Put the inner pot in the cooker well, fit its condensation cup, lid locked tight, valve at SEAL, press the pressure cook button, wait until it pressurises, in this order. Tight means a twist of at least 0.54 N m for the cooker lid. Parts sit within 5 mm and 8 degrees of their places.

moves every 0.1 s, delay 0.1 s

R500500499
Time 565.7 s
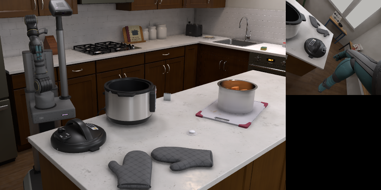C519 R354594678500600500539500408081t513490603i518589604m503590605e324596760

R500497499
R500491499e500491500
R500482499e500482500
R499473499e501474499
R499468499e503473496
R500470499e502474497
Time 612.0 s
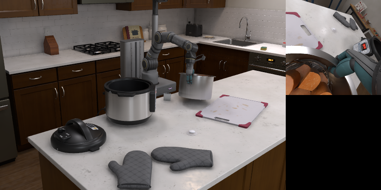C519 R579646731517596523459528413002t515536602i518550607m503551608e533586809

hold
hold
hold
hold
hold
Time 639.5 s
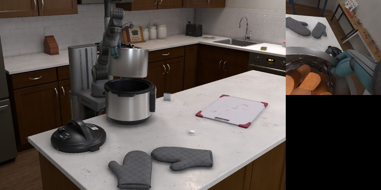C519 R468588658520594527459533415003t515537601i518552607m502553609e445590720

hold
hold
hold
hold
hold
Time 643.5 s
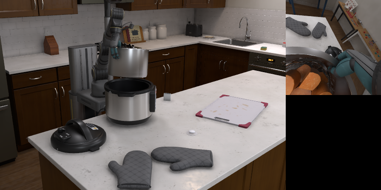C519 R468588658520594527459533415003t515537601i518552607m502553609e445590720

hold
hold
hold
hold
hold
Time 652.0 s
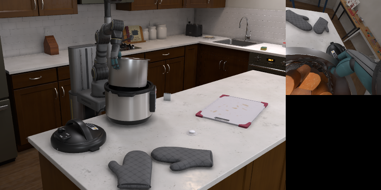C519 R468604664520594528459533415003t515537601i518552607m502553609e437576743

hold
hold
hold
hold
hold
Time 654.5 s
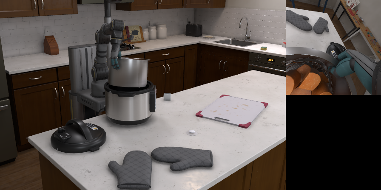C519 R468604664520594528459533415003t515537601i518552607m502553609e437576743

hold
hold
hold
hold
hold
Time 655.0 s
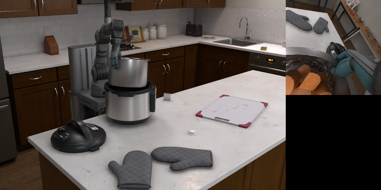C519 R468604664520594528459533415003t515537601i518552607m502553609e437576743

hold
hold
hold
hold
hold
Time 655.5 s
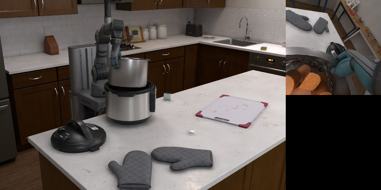C519 R468604664520594528459533415003t515537601i518552607m502553609e437576743

hold
hold
hold
hold
hold
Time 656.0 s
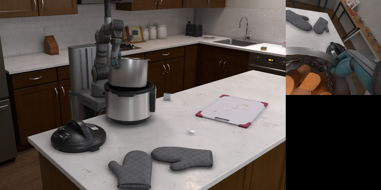C519 R468604664520594528459533415003t515537601i518552607m502553609e437576743

hold
hold
hold
hold
hold
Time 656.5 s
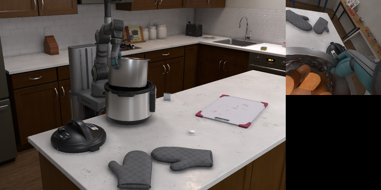C519 R468604664520594528459533415003t515537601i518552607m502553609e437576743

hold
hold
hold
hold
R499500502
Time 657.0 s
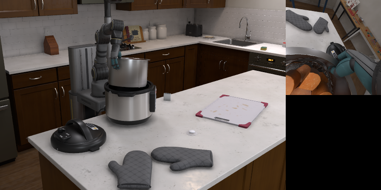C519 R468604664520594528459533415003t515537601i518552607m502553609e437576743

R501505502
R502509503
R501511502
R500511501
R498512501
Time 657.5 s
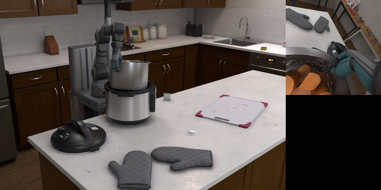C519 R469609664520594528459534415003t515537601i518552607m502553609e436576744

R498512500
R497512500
R497513499508500496500
R497513499509501495500
R497513498510501494500
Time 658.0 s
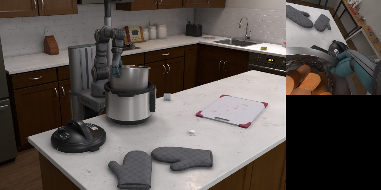C519 R469617664520594528460534415003t515537601i518552607m502553609e436575745

R496512498511501494500
R496512497511500494500
R496512498
R497511498510500495500
R497510499
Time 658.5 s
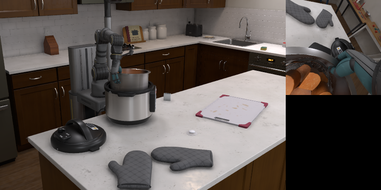C519 R468625663523592533461540417003t515537601i518552607m502553609e436576743

R497509500509501495500
R497508500509501495500
R497507500
R498506500
R498503500508500496500
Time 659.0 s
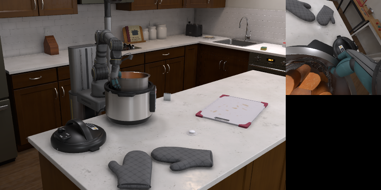C519 R468631662524590536461543418003t515537601i518552607m502554609e436577742

hold
hold
hold
hold
hold
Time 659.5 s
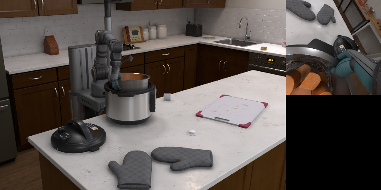C519 R468633662524590536461543419003t515537601i518552607m502554609e437577741

hold
hold
hold
R498494501505500498500
R498493501503500500500t502524487i498471486m502477489
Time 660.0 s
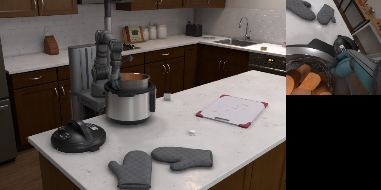C519 R468633662524590536461543419003t515537601i518552607m502554609e437577741

R499493502501500501500t501520490i498474488m502479490
R499493502500500502500t501518491i498476489m502480490
R498493501500499502500t501516492i499477490m502481491
R498493500499499503500t500515494i498478491m503482492
R499493501498499503500t500514494i498480492
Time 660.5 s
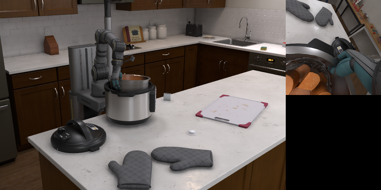C519 R468632662518594530460535415002t515536602i517551606m503551608e436576744

R500495502498499504500t500514494i499482493m502486494
R501496502499499502500
Rt500514494
Ri502482493
hold
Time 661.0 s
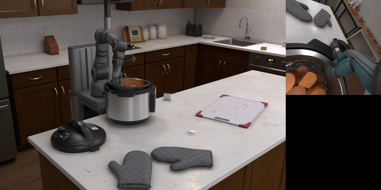C519 R467632662513595527459530414001t513535603i513550606m503546607e436576745

Rt502514494
hold
R503497503500500500500
R503503504493500504500t501512495i500485495m501491496
R503504505t500505498i500494498m500496498
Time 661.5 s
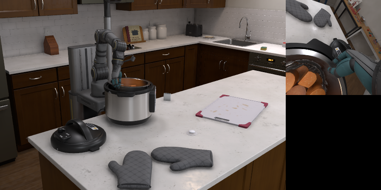C519 R467632662514595527459531414001t514535603i516550606m503546607e436576744

R503504505t500499500i500501500m500501500
R503501504t500498500m500501500
Rt500497500i500497499m500500499
Rt500496500i500496498m500499498
Rt500495501i500496499m501500498
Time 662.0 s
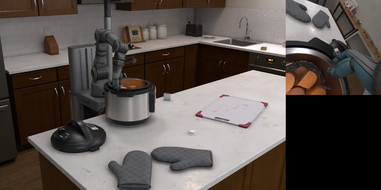C519 R467634662511597522458525413010t514533603i516560608m502553608e436575746

R501496502t499488502i501500498m501509498
R501495501t499484502i501503498m501513497
R501493501t499487501i502501497m502510496
R501494502i502497497m502503495
Ri501500500m500499499
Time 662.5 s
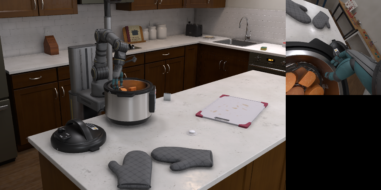C519 R468632663511597521458524413035t513518605i517563605m504567605e436575746

Ri500500501m499496501
hold
hold
Rm500499500
hold
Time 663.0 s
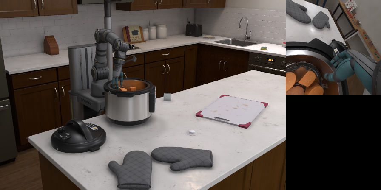C519 R468632663511597521458524412035t512516604i518563605m503563605e436575747

hold
hold
R500501499
R500502499
hold
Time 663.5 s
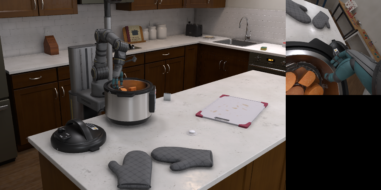C519 R468632663511597522458524412034t512516604i518563605m503563605e436575747

hold
hold
hold
hold
hold
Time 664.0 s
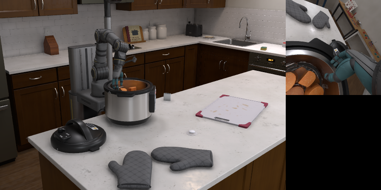C519 R468632663510597522458524412034t512516604i518563605m503563605e436575746

hold
R502480500500499500500t500498500i500501500m500501500
R504463501500496500500t500493500i500506500m500507500
R507460505498490500500t500487500i500512500m500512500
R508472509497483500500t500483500i500516500m500516500
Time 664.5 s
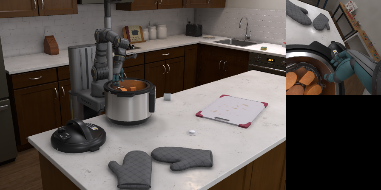C519 R468625663510597522460524411041t512513605i518566605m503567605e436575747

R509483512495479499500t500485500i500515500m500514500
R510488513495477499500i500509500
R510489514495476499500
R510489514495476499500
R510489513495476499500
